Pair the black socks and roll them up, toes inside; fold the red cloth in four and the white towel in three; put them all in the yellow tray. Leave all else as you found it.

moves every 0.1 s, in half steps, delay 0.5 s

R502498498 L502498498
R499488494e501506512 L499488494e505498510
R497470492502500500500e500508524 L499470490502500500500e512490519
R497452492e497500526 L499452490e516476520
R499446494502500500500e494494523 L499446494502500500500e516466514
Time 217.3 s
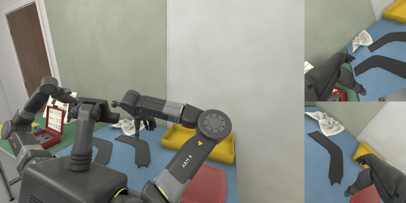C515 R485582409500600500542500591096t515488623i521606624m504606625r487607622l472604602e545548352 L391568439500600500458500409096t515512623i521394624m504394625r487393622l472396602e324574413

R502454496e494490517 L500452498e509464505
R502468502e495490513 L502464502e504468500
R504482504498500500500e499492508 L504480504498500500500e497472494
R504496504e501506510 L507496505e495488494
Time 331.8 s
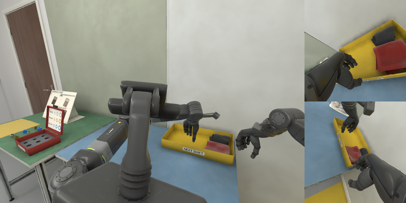C515 R600594385500600500473500596044t515517624i521577626m504577625r487577622l472579609e617571290 L554600429500600501483501401044t515483624i521424625m504423625r487423621l473421609e470562407

B500503501
B502510504
B504521508
B506533512
B507544516
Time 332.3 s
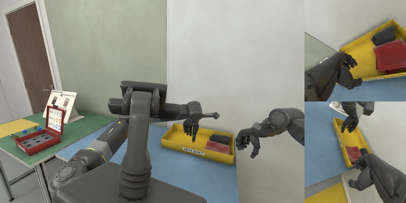C515 R600594385500600500473500596044t515517624i521577626m504577625r487577622l472579609e617571290 L554600429500600501483501401044t515483624i521424625m504423625r487423621l473421609e470562407

B509552520
L496496498 B510558523
B510563524
B510566524
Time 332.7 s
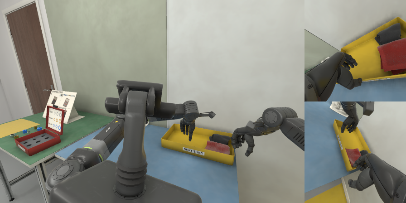C515 R595594390500600500472500596044t515517624i521577626m504577625r487577622l472579609e614571294 L548600433499600502485502401044t515483624i521424625m504423625r487423621l473421609e465562410

B511567525
B511565525
B510562524
B509557522
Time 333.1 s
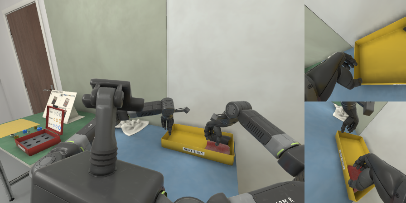C515 R569594412500600500466500594044t515517624i521577626m504577625r487577622l472579609e596571315 L519600452500600501491501400044t515483624i521424625m504423625r487423621l473421609e441562422

B508550519
R500498496 B507541516
B505532512
B503520508
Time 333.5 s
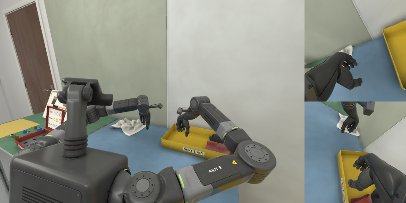C515 R536594435500600500459500591044t515517624i521577626m504577625r487577622l472579609e571571340 L484600471500600501498501400044t515483624i521424625m504423625r487423621l473421609e409562435

B502509503
hold
hold
hold
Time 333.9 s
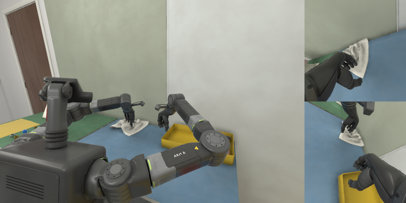C515 R512594450500600500454500589044t515517624i521577626m504577625r487577622l472579609e550571358 L457600483500600501503501400044t515483624i521424625m504423625r487423621l473421609e383562444

hold
hold
L494510503
R500498498 L497526508500502500500
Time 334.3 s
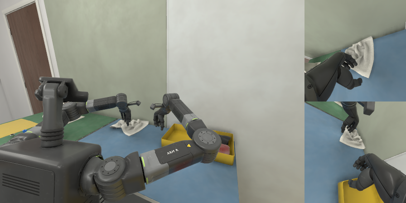C515 R508594452500600500453500588044t515517624i521577626m504577625r487577622l472579609e545571362 L453600485500600501504501400044t515483624i521424625m504423625r487423621l473421609e376562446

L494546517
L490562521500504498500
L488566519502504498500
L489564515
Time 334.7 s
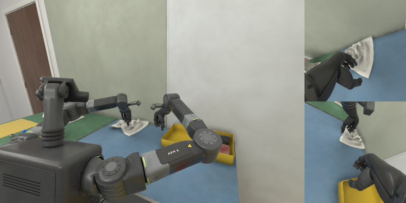C515 R508594452500600500453500588044t515517624i521577626m504577625r487577622l472579609e545571363 L453600485500600501504501400044t515483624i521424625m504423625r487423621l473421609e376562446

L495552509e498524502
L498540502
L498524500
L498518498
